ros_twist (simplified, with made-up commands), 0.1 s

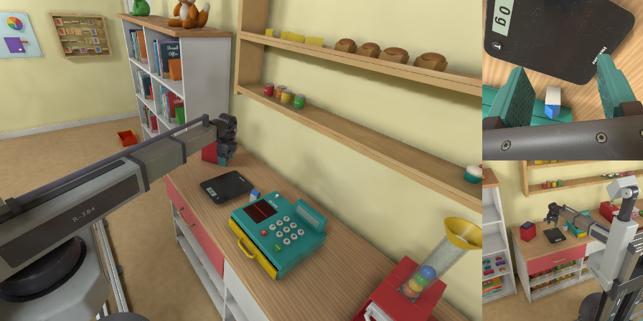R 689 235 875, 0 1 -100, 82 57 1, 63. Base. Camera 206 -476 1457, 52 64 -56, 80 -59 7

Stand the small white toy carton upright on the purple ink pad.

twist: {linear: {x: 0.068, y: -0.226, z: -0.001}, angular: {x: -0.06, y: 0.00, z: -0.38}}
gripper: {position: 0.063}
cmd_vel: {linear: {x: 0.000, y: 0.000}, angular: {z: 0.00}}
